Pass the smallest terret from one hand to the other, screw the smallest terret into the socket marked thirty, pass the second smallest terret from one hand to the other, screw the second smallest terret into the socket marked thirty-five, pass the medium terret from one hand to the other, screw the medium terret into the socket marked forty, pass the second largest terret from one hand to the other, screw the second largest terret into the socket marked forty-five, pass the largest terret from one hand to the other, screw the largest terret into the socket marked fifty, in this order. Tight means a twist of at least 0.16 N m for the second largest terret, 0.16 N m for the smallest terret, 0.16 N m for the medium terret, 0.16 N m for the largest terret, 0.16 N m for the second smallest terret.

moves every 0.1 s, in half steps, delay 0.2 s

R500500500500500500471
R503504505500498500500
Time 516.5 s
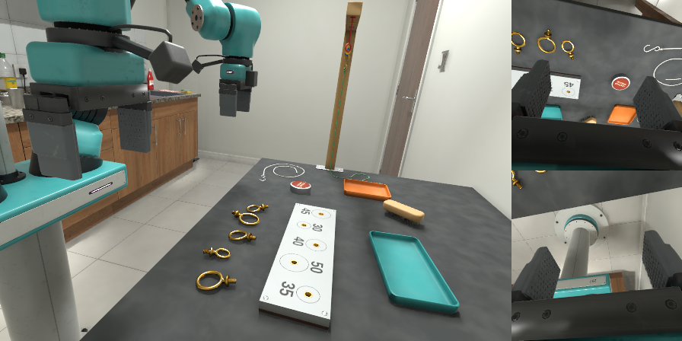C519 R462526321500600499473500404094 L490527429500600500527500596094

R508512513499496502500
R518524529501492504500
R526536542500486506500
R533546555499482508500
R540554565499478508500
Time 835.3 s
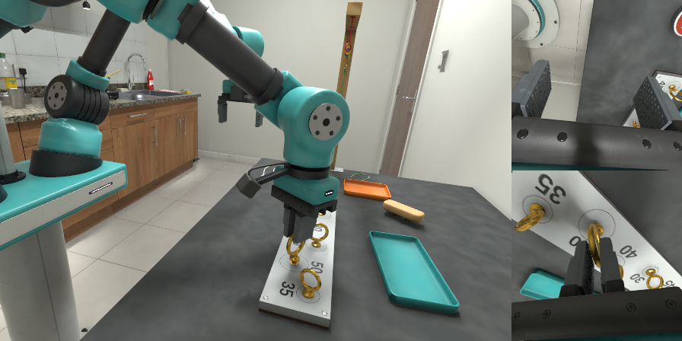C519 R524564352500600500444500583016 L493536445500600500596500473094

R500500500500502500500
hold
hold
R500500500500492500526
R500500500500456500500
R500500500500416500500
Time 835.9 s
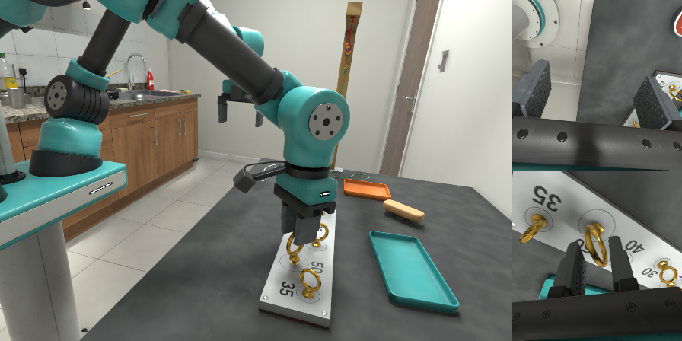C519 R524564352500600500454500589028 L493536445500600500596500473094

R500500500500398500500
R500500500500398500500
R500500500500398500500
R500500500500394500500
R500500500500396500500
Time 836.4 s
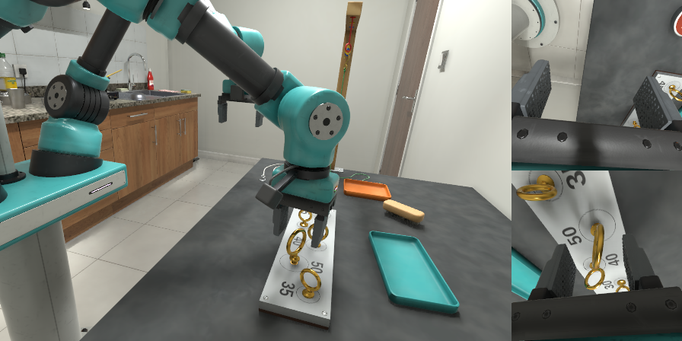C519 R524564352500600500407500536054 L493536445500600500596500473094

R500500500500396500500
R500500500500398500500
R500500500500396500500
R500500500502394501500
R500500500502396501500
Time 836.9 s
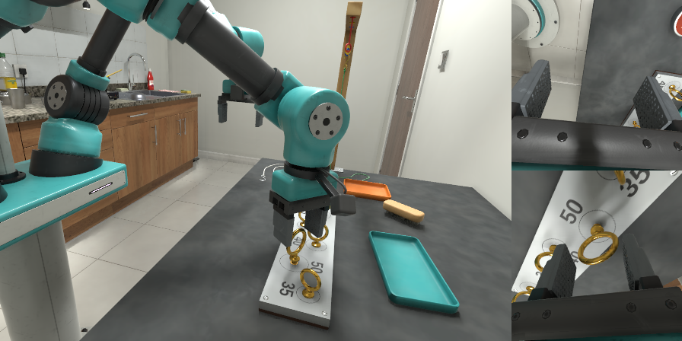C519 R524564352500600499419500441054 L493536445500600500596500473094

R500500500500396500500
R500500500500396500500
R500500500500396500500
R500500500500398500500
R500500500500394500500
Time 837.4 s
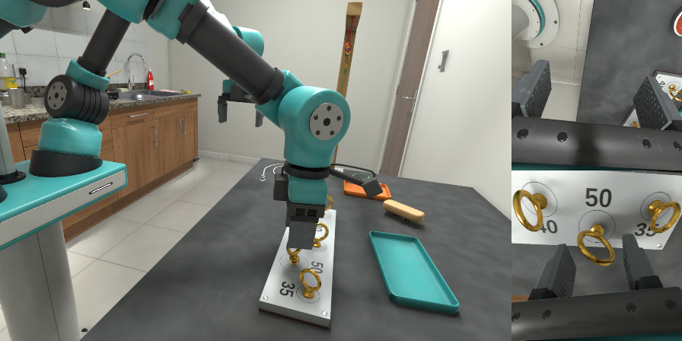C519 R524564352500600500507500400054 L493536445500600500596500473094

R500500500500396500500
R500500500501394498500
R500500500501398498500
R500500500500396500500
R500500500500398500500
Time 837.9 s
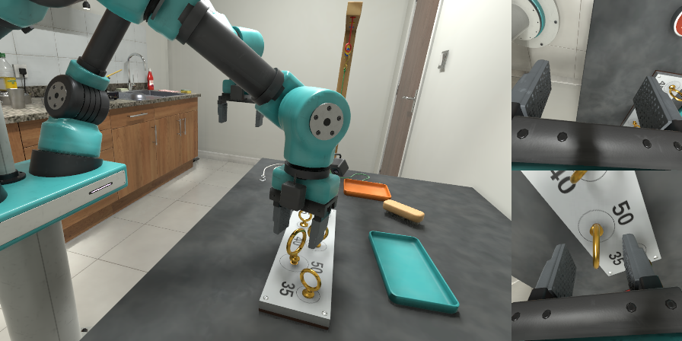C519 R524564352500600500587500451054 L493536445500600500596500473094

R500500500500396500500
R500500500500396500500
R500500500500396500500
R500500500500394500500
R500500500500396500500
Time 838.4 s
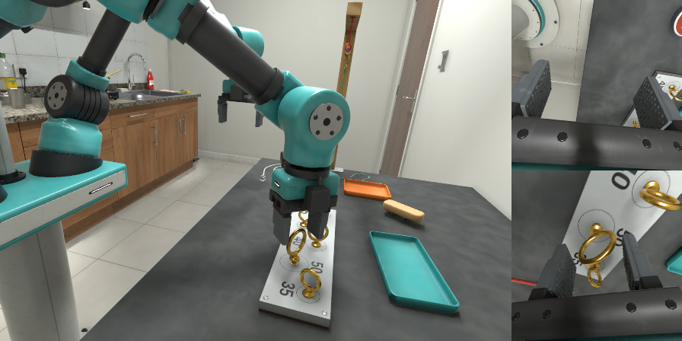C519 R524564352500600500589500546054 L493536445500600500596500473094

R500500500502396501500
R500500500502396501460
R500502500500420500460
R500502500501460498460
R500502500500486500461
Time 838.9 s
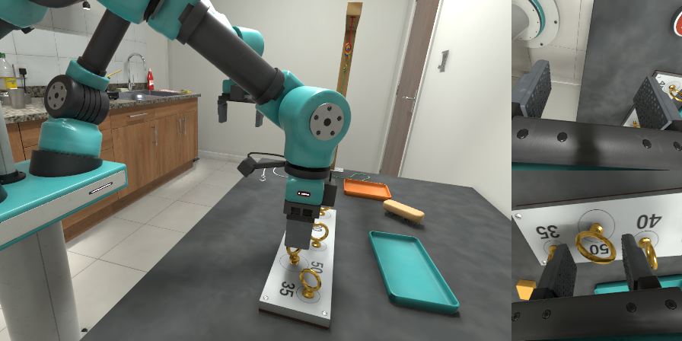C519 R524564352500600500509500600048 L493536445500600500596500473094

hold
hold
hold
hold
hold
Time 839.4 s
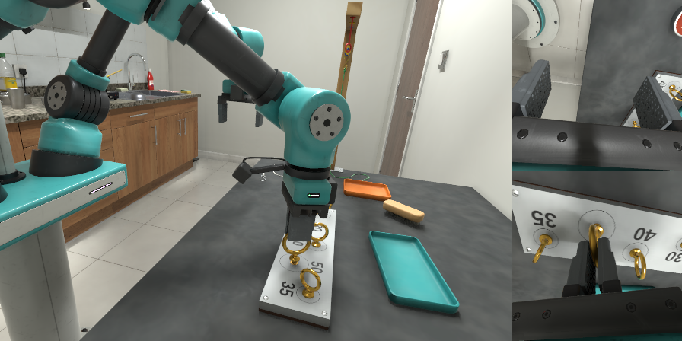C519 R524564352500600499490500599007 L493536445500600500596500473094

R500500500500544500500
R500500500500590500500
R500500500500602500500
R500500500500604500500
R500500500500604500500
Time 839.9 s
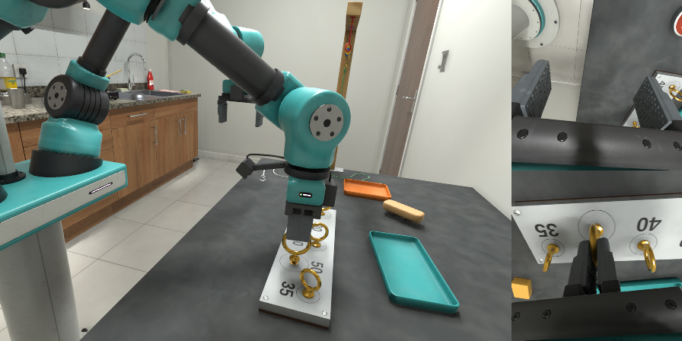C519 R524564352500600500524500597006 L493536445500600500596500473094

R500500500498604499500
R500500500498604499500
R500500500500606500500
R500500500499604502500
R500500500499602502500
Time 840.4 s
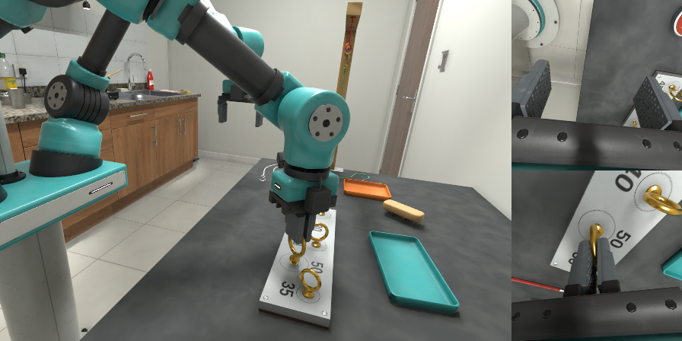C519 R523564351500600500594500534006 L493536445500600500596500473094

R500500500498604499500
R502500501497606501500
R502500501499604502500
R502500501499604502500
R502500501497604501500
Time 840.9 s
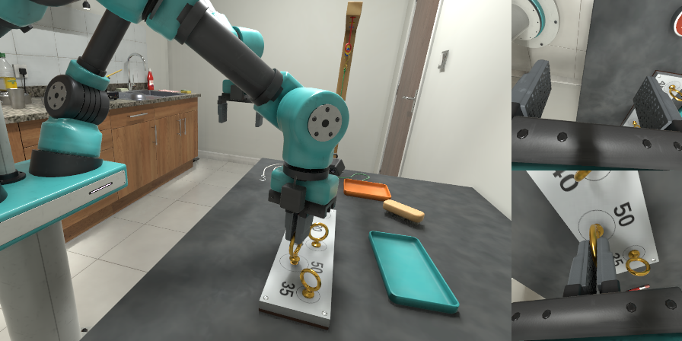C519 R523564352500600500579500439006 L493536445500600500596500473094

R502498501497604501500
R503498499499604502500
R503498499499604502500
R503498499499606502500
R503498499499604502500
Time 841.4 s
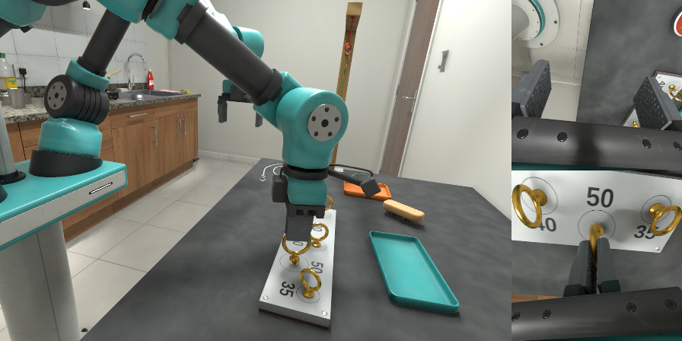C519 R523564352501600500492500400006 L493536445500600500596500473094

R503498499500604500500
R503498499500604500500
R503498499500604500500
R501498498500604500500
R501498498500604500500
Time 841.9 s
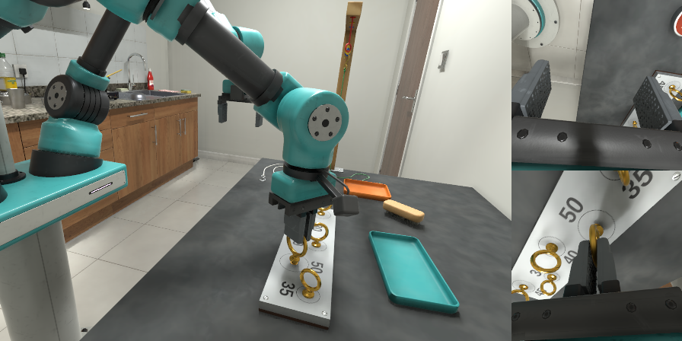C519 R523564352500600499412500453006 L493536445500600500596500473094

R501498498500604500500
R501498498500604500500
R501498498500606500500
R501498498500604500522
R501498498500578500500
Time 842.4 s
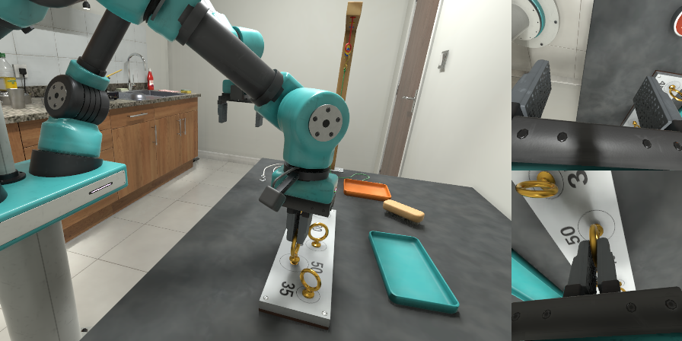C519 R523564352500600500413500548006 L493536445500600500596500473094

R500498500500540500500
R500500500500514500500
hold
hold
R500500500500492500526
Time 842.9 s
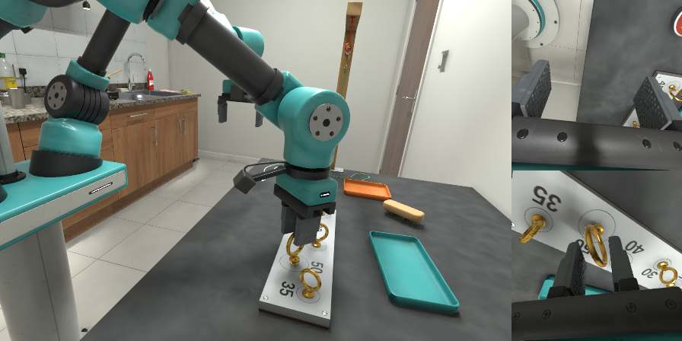C519 R524564352500600500454500589028 L493536445500600500596500473094

R500500500500456500500
R500500500500416500500
R500500500500398500500
R500500500500394500500
R500500500500396500500
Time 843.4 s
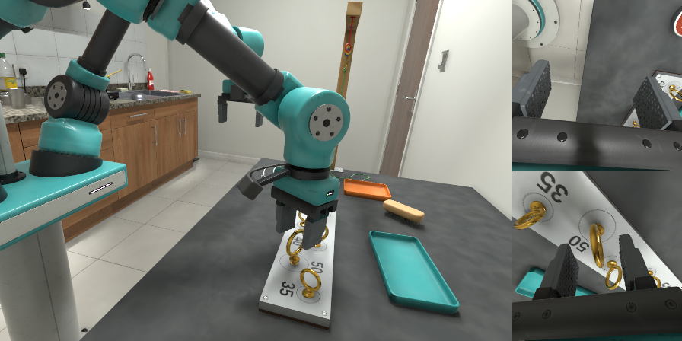C519 R524564351500600500428500569052 L493536445500600500596500473094

R500500500500396500500
R500500500500396500500
R500500500502394501500
R500500500502396501500
R500500500500396500500
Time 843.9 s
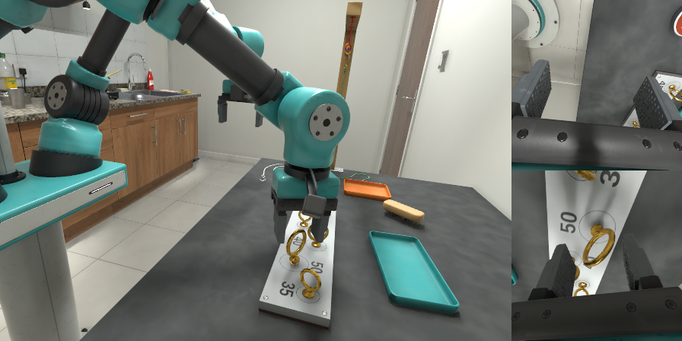C519 R524564351500600499403500476054 L493536445500600500596500473094

R500500500500396500500
R500500500500394500500
R500500500500396500500
R500500500500396500500
R500500500500396500500
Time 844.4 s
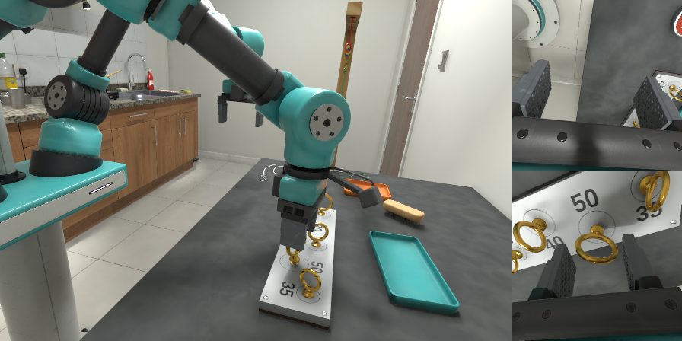C519 R524564351500600500467500405054 L493536445500600500596500473094

R500500500500396500500
R500500500502396501500
R500500500502398501500
R500500500501396498500
R500500500501394498500
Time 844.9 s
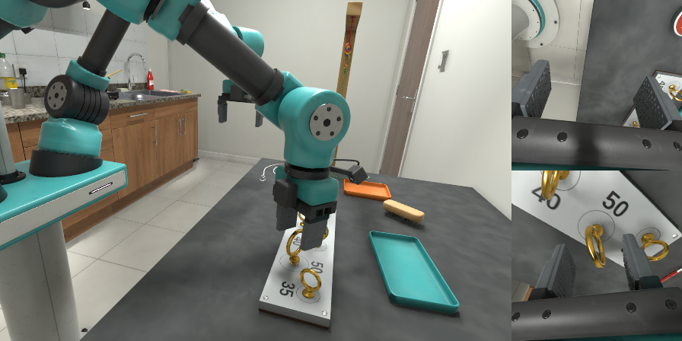C519 R524564352500600500561500421054 L493536445500600500596500473094

R500500500500394500500
R500500500500396500500
R500500500500396500500
R500500500500396500500
R500500500500396500500
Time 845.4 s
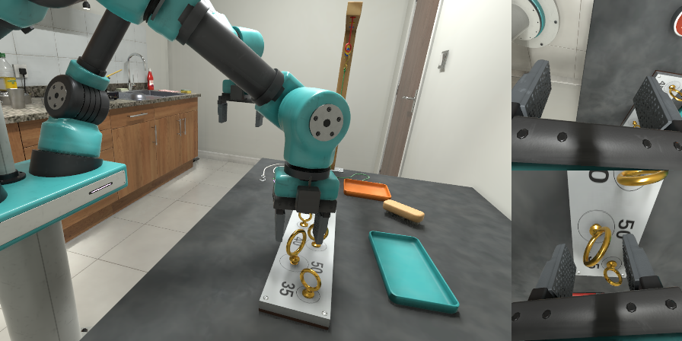C519 R524564352500600500600500509054 L493536445500600500596500473094

R500500500500396500500
R500500500500396500500
R500500500503396499500
R500500500503396499460
R500500500500424500460
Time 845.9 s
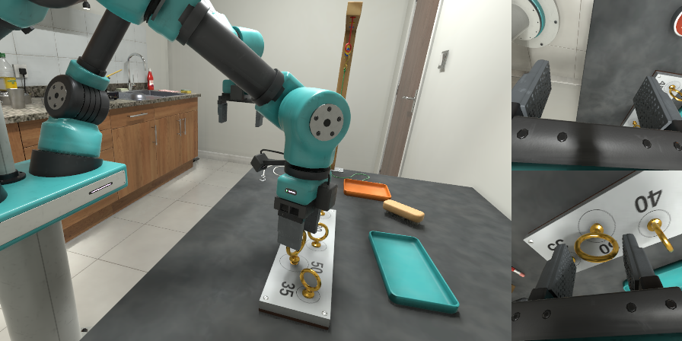C519 R524564352500600499547501588054 L493536445500600500596500473094

R500502500500460500460
R500502500500486500460
hold
hold
hold
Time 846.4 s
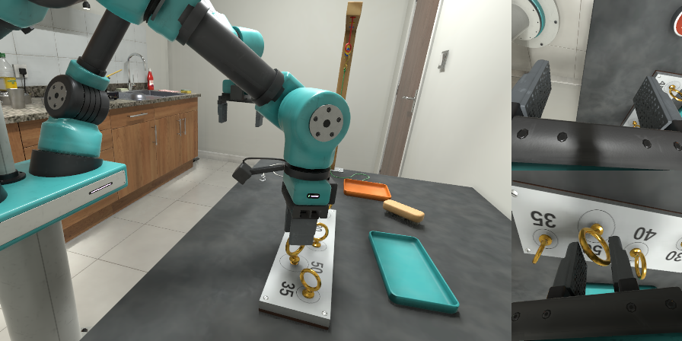C519 R524564352500600500490500599023 L493536445500600500596500473094

R498502499500508500500
R498502499500544500500
R498502499500584500500
R498502499500604500500
R500502500500608500500
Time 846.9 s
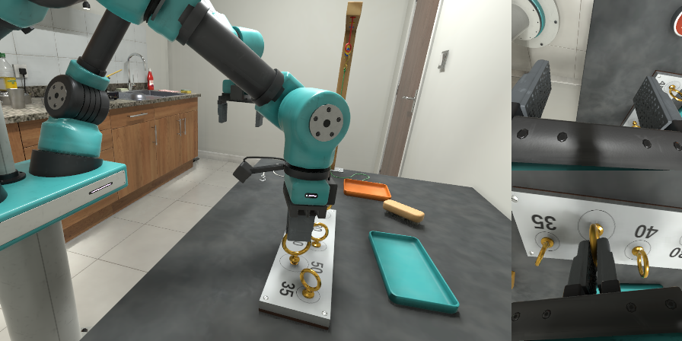C519 R524564352500600500504500600006 L493536445500600500596500473094

R500502500499606502500
R500502500499604502500
R500502500500604500500
R500502500500606500500
R500500500499604502500
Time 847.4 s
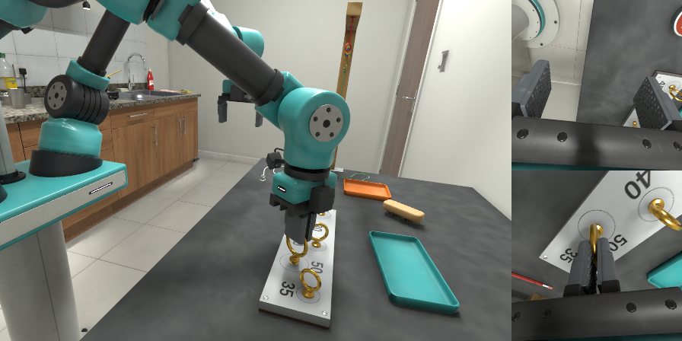C519 R524564351500600500585500552006 L493536445500600500596500473094

R500500500499606502500
R502500501500604500500
R502500501500606500500
R502500501499604502500
R502500501499604502500
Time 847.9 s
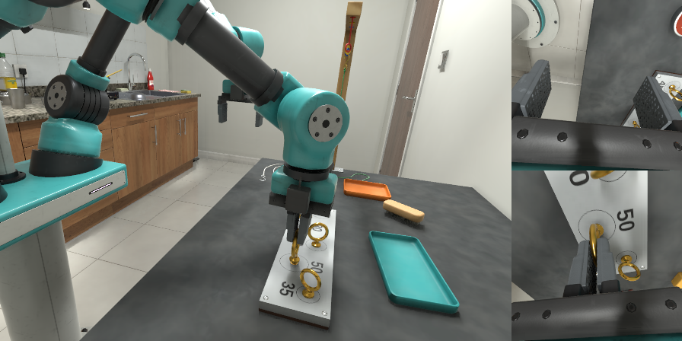C519 R523564351500600500590500456006 L493536445500600500596500473094

R502500501497606501500
R502500501497604501500
R503500499499604502500
R503500499499604502500
R503500499499606502500
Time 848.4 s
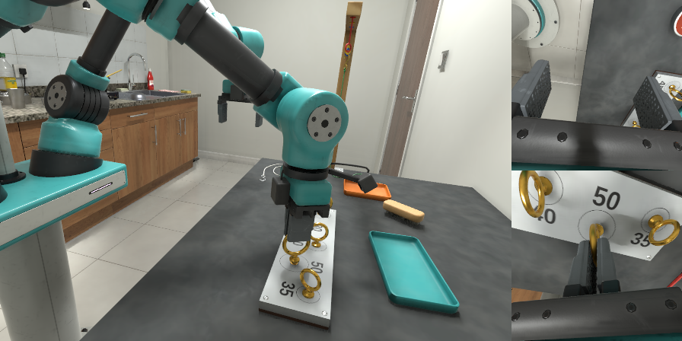C519 R523564352500600500511500401006 L493536445500600500596500473094

R503500499499606502500
R503500499500604500500
R503500499500602500500
R503500499500606500500
R501500498500604500500
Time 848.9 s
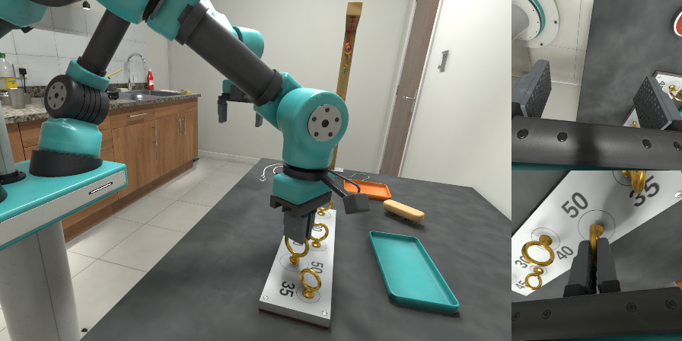C519 R523565352500600499423500436006 L493536445500600500596500473094

R501500498500604500500
R501500498500604500500
R501500498500606500500
R501500498500604500500
R501500498500604500522
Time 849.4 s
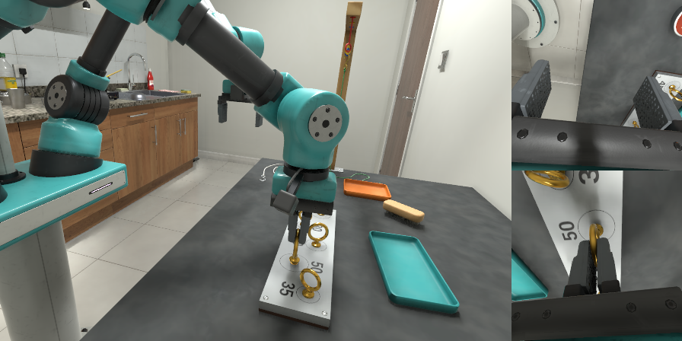C519 R523565352500600500405500530006 L493536445500600500596500473094

R499500497500578500500
R501500498500540500500
R500498500500514500500
hold
hold
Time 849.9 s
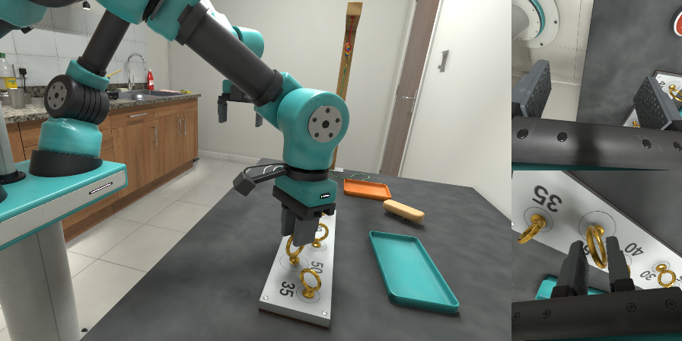C519 R524565351500600500452500588028 L493536445500600500596500473094

R500500500500492500526
R500500500500456500500
R500500500500416500500
R500500500500398500500
R500500500500396500500
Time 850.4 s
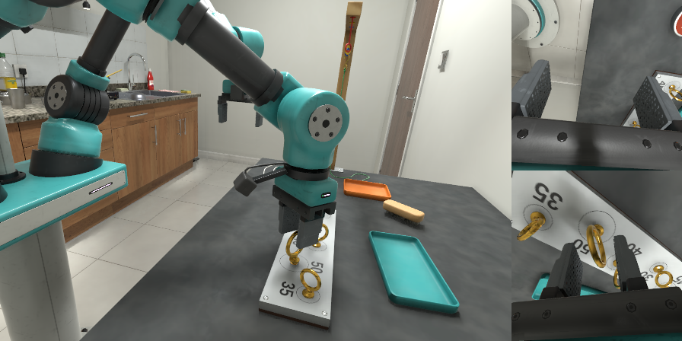C519 R523564351500600500442500581042 L493536445500600500596500473094

R500500500500396500500
R500500500500398500500
R500500500500396500500
R500500500502396501500
R500500500502396501500
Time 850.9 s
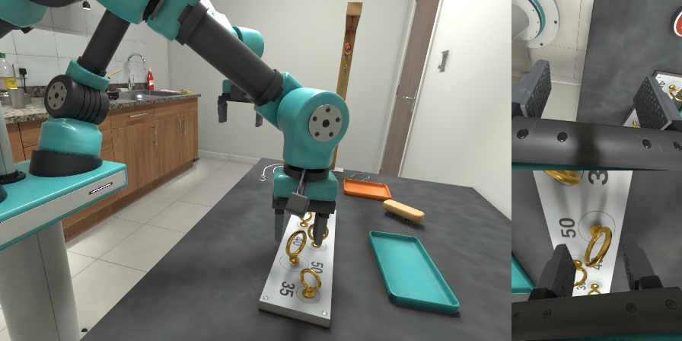C519 R523564351500600499400500496054 L493536445500600500596500473094

R500500500500396500500
R500500500500396500500
R500500500500396500500
R500502500500396500500
R500500500500394500500
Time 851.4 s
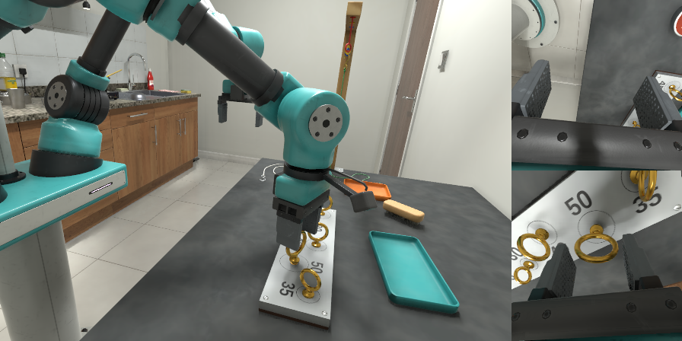C519 R523564352500600500449500414054 L493536445500600500596500473094

R500500500500398500500
R500500500500396500500
R500500500502394501500
R500500500502396501500
R500500500500396500500
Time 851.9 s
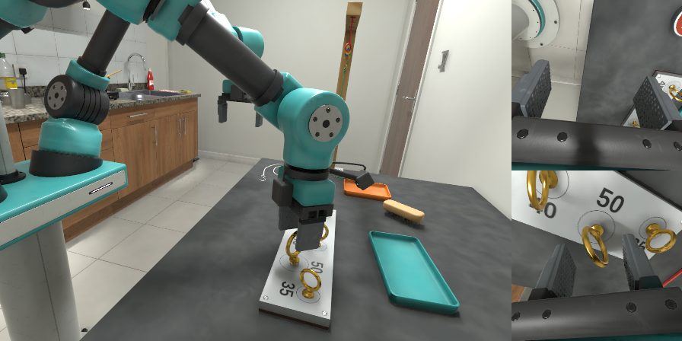C519 R523565352500600499544499410054 L493536445500600500596500473094

R500500500501396498500
R500500500501396498500
R500500500500394500500
R502500501500396500500
R500500500500396500500
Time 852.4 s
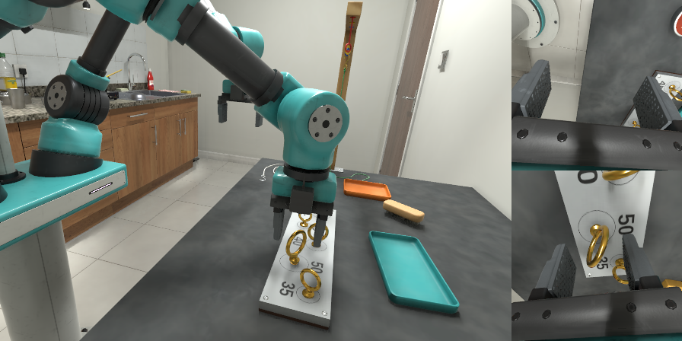C519 R523565351500600500599500489054 L493536445500600500596500473094

R500500500500396500500
R500500500500398500500
R500500500500398500500
R500500500502396501500
R500500500502396501460
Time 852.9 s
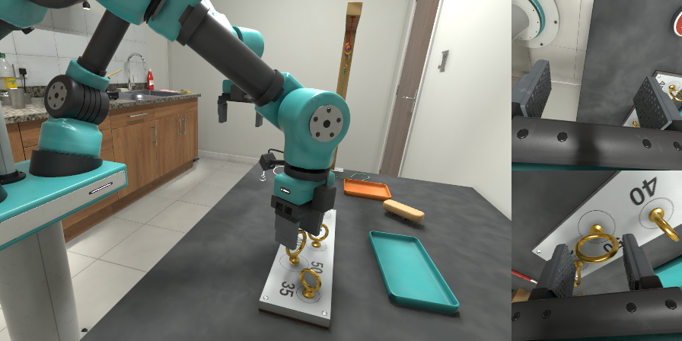C519 R524565352500600499563501577054 L493536445500600500596500473094

R500500500501422498460
R500502500501460498460
R500502500500486500460
R500502500500498500464
hold
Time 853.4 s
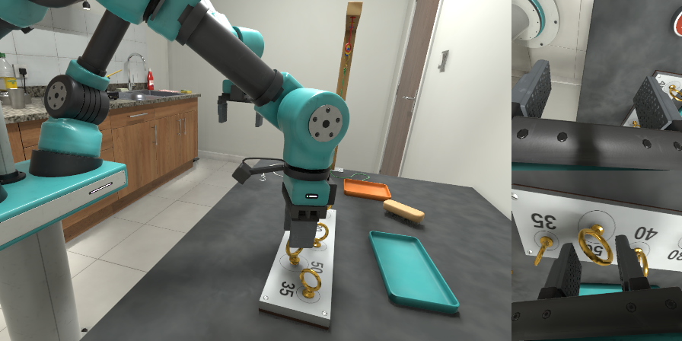C519 R523565352500600500492500600036 L493536445500600500596500473094

hold
hold
hold
R500500500500544500500
R500500500499588502500
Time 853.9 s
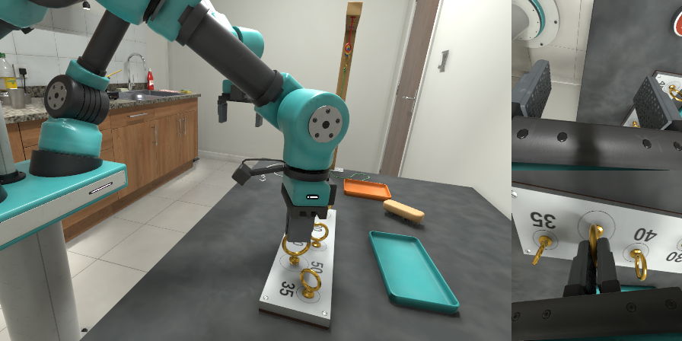C519 R524565352500600500491500600006 L493536445500600500596500473094

R500500500499602502500
R500500500500606500500
R500500500499606502500
R500500500499602502500
R500500500500602500500
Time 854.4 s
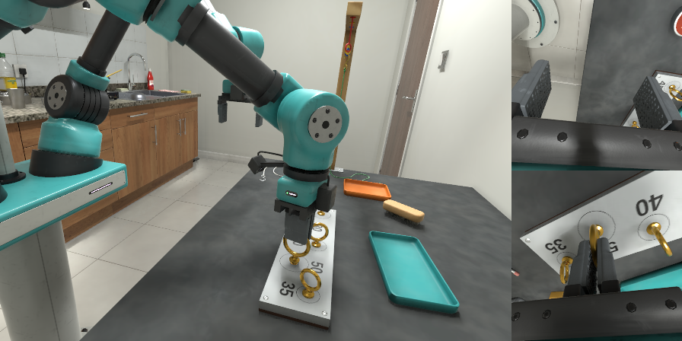C519 R523565352501600500560500580006 L493536445500600500596500473094

R500500500500606500500
R500500500500604500500
R500500500500604500500
R500500500500604500500
R500500500500604500500
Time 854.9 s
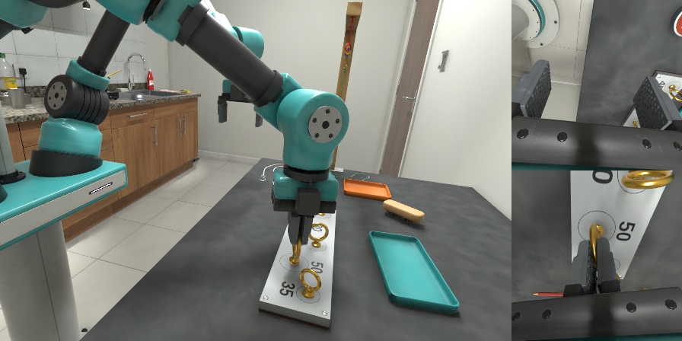C519 R523565352500600500600500494006 L493536445500600500596500473094

R502500501499604502500
R502500501499604502500
R502500501500606500500
R503500499500604500500
R503500499499604502500
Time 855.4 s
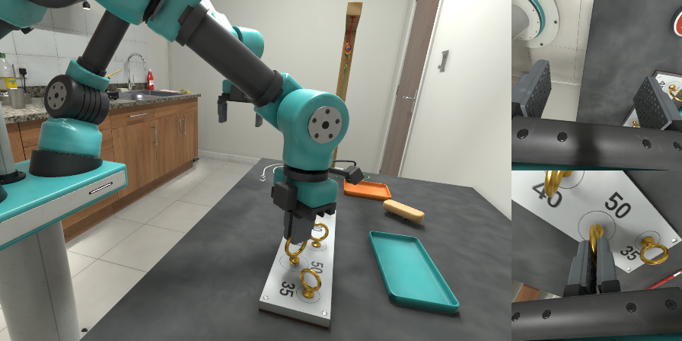C519 R523565352500600500549500413006 L493536445500600500596500473094

R503498499499606502500
R503498499499604502500
R503498499499604502500
R503498499500604500500
R503498499500604500500
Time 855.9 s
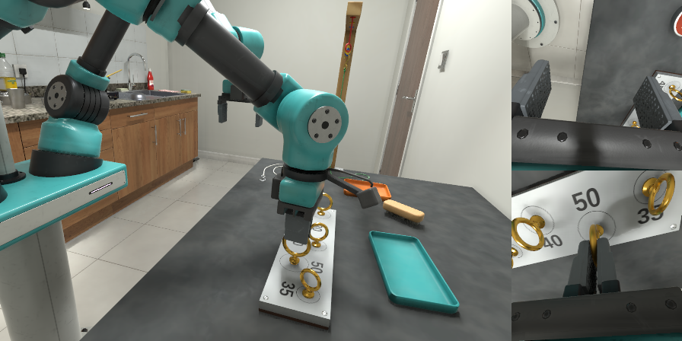C519 R523565352500600500454500411006 L493536445500600500596500473094

R501498498500606500500
R501498498500604500500
R501498498500602500500
R501498498500604500500
R501498498500604500500
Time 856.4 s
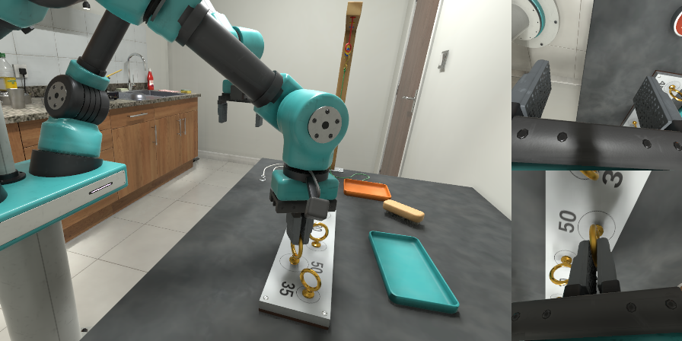C519 R523565352500600500400500491006 L493536445500600500596500473094

R501498498499606502500
R501498498499604502522
R501498498500578500500
R500500500500540500500
R500500500500514500500
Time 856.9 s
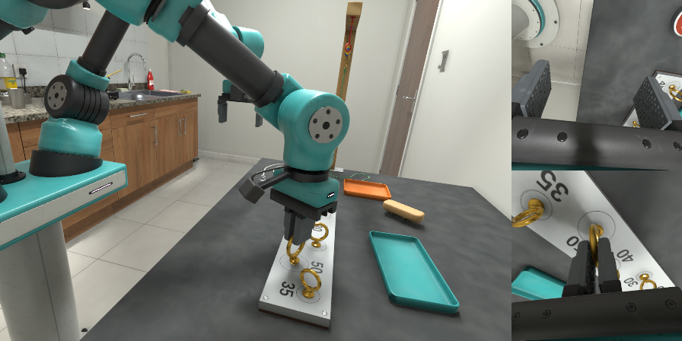C519 R524565352500600500438500579012 L493536445500600500596500473094

R500500500
hold
hold
R500500500500456500526
R500500500500412500500
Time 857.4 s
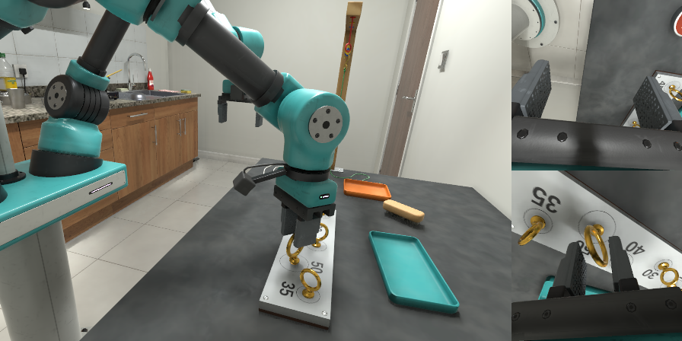C519 R524565351500600500454500589028 L493536445500600500596500473094

R500500500500396500500
R500500500500396500500
R500500500500396500500
R500500500500396500500
R500500500500394500500
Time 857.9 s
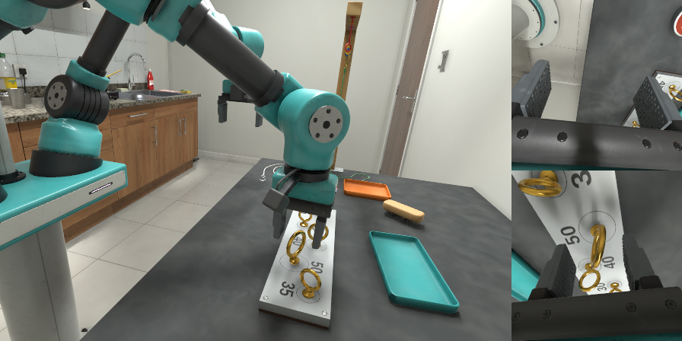C519 R524565351500600500403500526054 L493536445500600500596500473094

R500500500500398500500
R500500500500396500500
R500500500500394500500
R500500500502396501500
R500500500502396501500
